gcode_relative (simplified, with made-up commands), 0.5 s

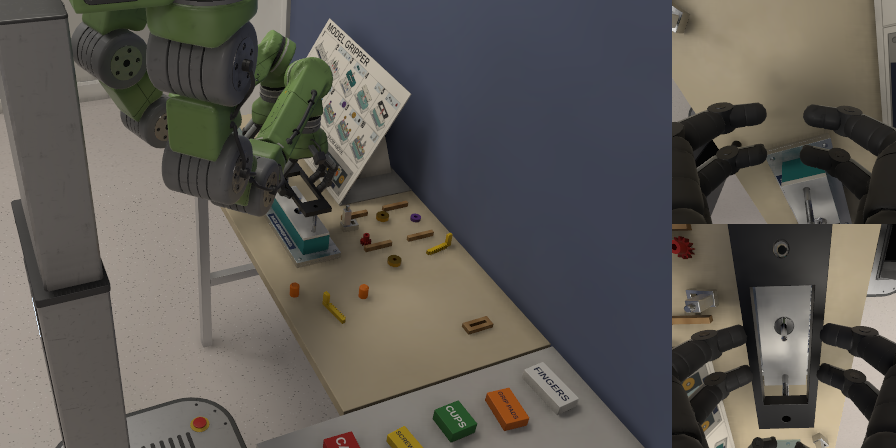R 381 123 117, -1 0 -100, -100 0 1, 53, tips 18 -34 137, 18 34 136, -18 35 136, -18 -34 136. L 388 310 85, 0 0 -100, 94 -34 -1, 26, tips 18 21 131, 18 -21 130, -18 -21 131, -18 21 130. Base. Camera -191 -1096 1050, 38 70 -60, 90 -43 8

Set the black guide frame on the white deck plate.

T1 G91 G1 X0.0 Y-0.1 Z-8.1 A0.4 B0.1 C-0.5 S38.1
T2 G91 G1 X0.0 Y0.0 Z0.0 A0.0 B0.0 C0.0 S25.5
